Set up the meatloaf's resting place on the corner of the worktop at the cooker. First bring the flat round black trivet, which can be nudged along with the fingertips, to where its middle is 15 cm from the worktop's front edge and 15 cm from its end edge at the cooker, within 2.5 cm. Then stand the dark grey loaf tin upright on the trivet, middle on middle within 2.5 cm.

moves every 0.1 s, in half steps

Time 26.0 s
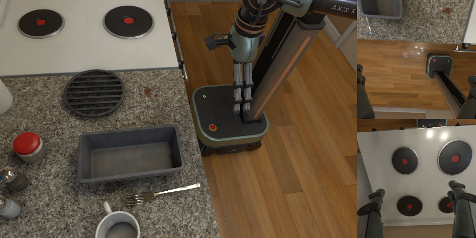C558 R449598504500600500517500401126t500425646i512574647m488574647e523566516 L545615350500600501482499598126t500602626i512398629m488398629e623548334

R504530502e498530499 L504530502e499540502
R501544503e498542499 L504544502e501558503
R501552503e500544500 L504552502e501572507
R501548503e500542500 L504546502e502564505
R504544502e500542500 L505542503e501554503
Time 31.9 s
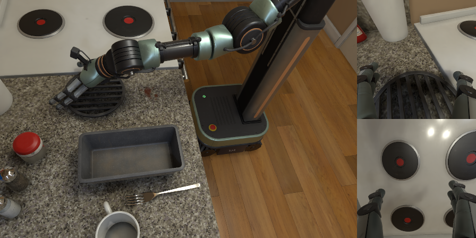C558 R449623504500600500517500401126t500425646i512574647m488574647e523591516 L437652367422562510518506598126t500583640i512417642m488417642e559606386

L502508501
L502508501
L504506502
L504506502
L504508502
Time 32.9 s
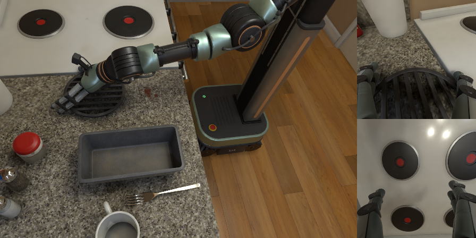C558 R449623504500600500517500401126t500425646i512574647m488574647e523591516 L437656367422562510518506598126t500584640i512417642m488417642e557604386

hold
Lt500500501
hold
hold
hold
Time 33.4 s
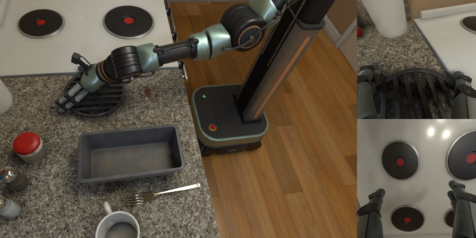C558 R449623504500600500517500401126t500425646i512574647m488574647e523591516 L437656367422562510518506598126t500584641i512417642m488417642e557605386

L506498501t500499500
L514496499
L524494497t500499500
L535494494
L546496491
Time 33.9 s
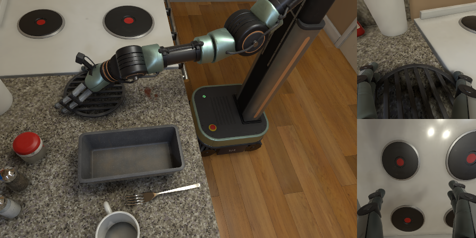C558 R449623504500600500517500401126t500425646i512574647m488574647e523591516 L440656367422562510517506598126t500584641i512417642m488417642e562609386

L555500487
L562502486
L566502484502500501500m500502501
L566502484
L563502484
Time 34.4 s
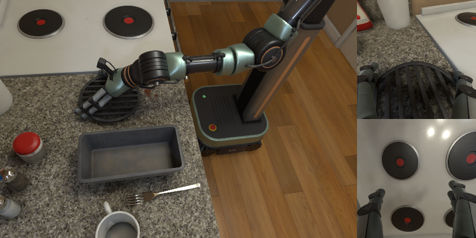C558 R449623504500600500517500401126t500425646i512574647m488574647e523591516 L455655363422561510517506598126t500584640i512417642m488416641e577618381

L563502484m500503501
L565502485t500498501m500504502
L566502484
L563502484
L558502486m500504502
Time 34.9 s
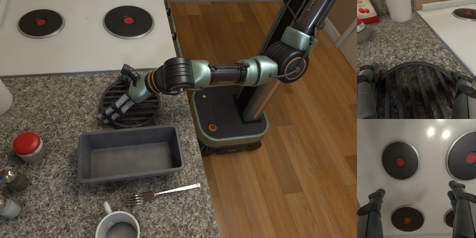C558 R449623504500600500517500401126t500425646i512574647m488574647e523591516 L471655359422561510517506598126t500584640i512417642m488416641e594622374

L544502490m500505502
L532502492m500505503
hold
Lt500497501
hold
Lm500506502
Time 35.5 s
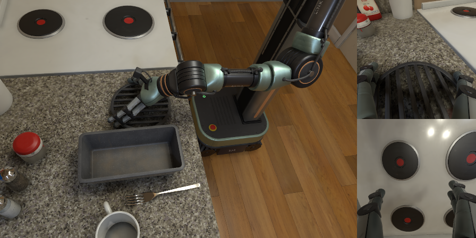C558 R449623504500600500517500401126t500425646i512574647m488574647e523590516 L477655357422561510517506598126t500583640i512417642m488416641e600621371

L503500499500500500500t500501500i500504503m500505503
L497488501498498499500t500502499i500512505m500503501
L490470501496494495500i500513504m500501500
L489444503490488493500i500512503
L496428503483482489500i500511501
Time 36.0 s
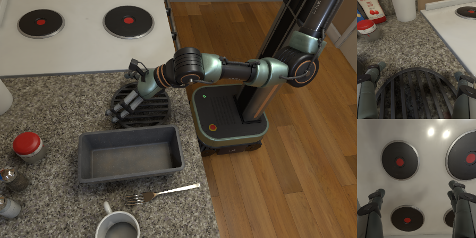C558 R449623503500600500517500401126t500425646i512574647m488574647e523590516 L475648357424565502512511599126t500585639i512431646m488418642e598621372

L506430494480476487500i500513500m500498499
L511442481480476487500i500512500m500498499
L512452470480476487500t500498501i500499500m500499500
L512462466480476487500t500484508i500508502m500511506
L515468465479474484500t500494504i500504500m500502502
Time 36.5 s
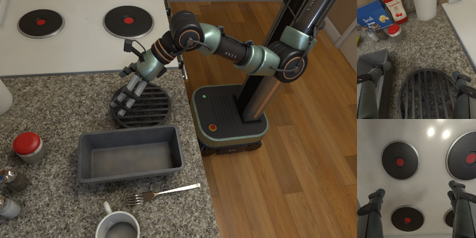C558 R449623504500600500517500401126t500425646i512574647m488574647e523590516 L478635350435572474493528596126t500578643i512443647m488421644e591621375

L515470465479474484500t500488504i500504499m500509504
L514476466478474486500t500486501i500502499m500511502
L515484467478474486500t500486501
L515488467478476486500t500489500m500511501
L514492466478476486500t500492500m500513500
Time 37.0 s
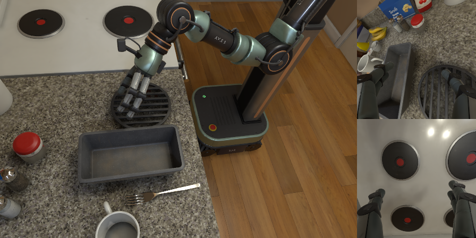C558 R449623504500600500517500401126t500425646i512574647m488574647e523591516 L482631340454571447477548585103t500561646i512447647m488435647e582621382

L513498468480474487500t500493500m500512500
L512500470481474485500t500495501i500504500m500503501
L512500470481476485500t500487502i500514501m500511502
L513500473482478488500t500502500i500500501m500504500
L511500481484484491500t500500499i500496500m500503499
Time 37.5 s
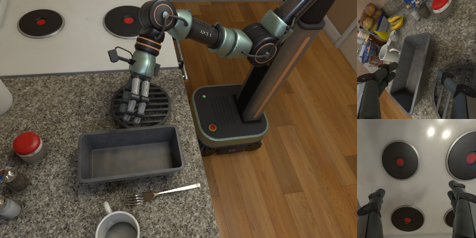C558 R449623504500600500517500401126t500425646i512574647m488574647e523591516 L485631332474566429468563571082t500550647i512454647m488448648e574619388

L507500488489490494500t500500499i500498499m500500499
L506498494495494497500t500485499i500510499m500509500
Lt500501500i500498500m500499500
L502498501i500495500m500498500
hold
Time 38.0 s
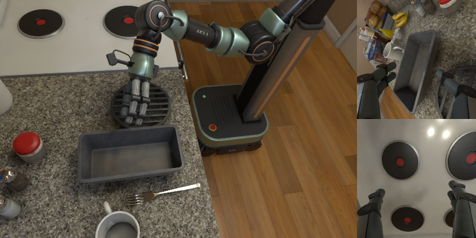C558 R449623504500600500517500401126t500425646i512574647m488574647e523591516 L486631330480563425466567566086t500552646i512450647m488449647e572618389

Lt500497499i500504499m500504499
L504506500t500493500i500504500m500504500
L506514497i500505500m500505500
L507528492t500497500i500505500m500505500
L507536490i500505500m500505500
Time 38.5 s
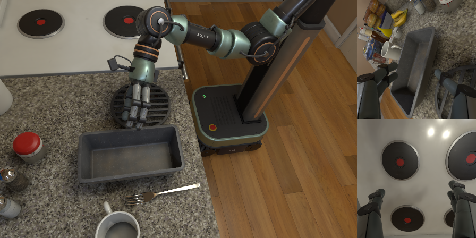C558 R449623504500600500517500401126t500425646i512574647m488574647e523591516 L486636329480563425466567566075t500546646i512455647m488454647e573619389

L507542490i500505500m500505500
L505540491t500498500i500505500m500505500
L503526495500502500500t500497500i500505500m500505500
L502510496t500497500i500505500m500505500
L503504499t500496500i500505500m500505500
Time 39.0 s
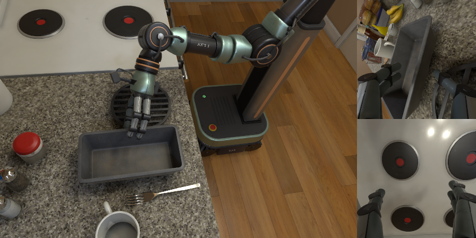C558 R449623504500600500517500401126t500425646i512574647m488574647e523591516 L487644327480563425467567566065t500544646i512462647m488461647e576620388

L503504499t500495500i500505500m500505500
L503504499i500505500m500505500
L503502499t500495500i500505500m500505500
L503502499t500495500i500505500m500505500
L503504499t500495500i500505500m500505500
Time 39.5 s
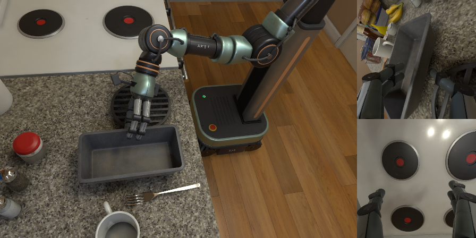C558 R449623504500600500517500401126t500425646i512574647m488574647e523591516 L487645326480563425467567566053t500537646i512468647m488467647e576620388

L503504499t500495500i500505500m500505500
L503502499t500495500i500505500m500505500
L503502499t500495500i500505500m500505500
L502504501t500494500i500505500m500505500
L502504501t500494500i500505500m500505500
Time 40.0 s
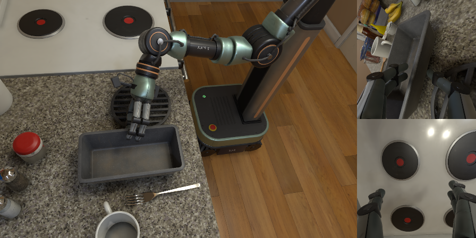C558 R449623504500600500517500401126t500425646i512574647m488574647e523591516 L487646326480563425467567566038t500530646i512475647m488474647e576620388

L502504501t500494500i500505500m500505500
L504502500t500494500i500505500m500505500
L504504500t500494500i500505500m500505500
L503504499t500494500i500505500m500505500
L503504499t500494500i500505500m500505500
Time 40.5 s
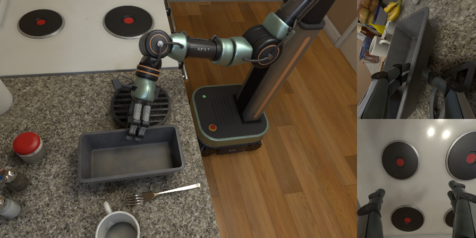C558 R449623504500600500517500401126t500425646i512574647m488574647e523591516 L487648326480563425467567566020t500520646i512483647m488482647e576621388

L503502499t500494500i500505500m500505500
L503502499t500494500i500505500m500505500
L503502499t500494500i500505500m500505500
L503502499t500494500i500505500m500505500
L502502501t500494500i500505500m500505500
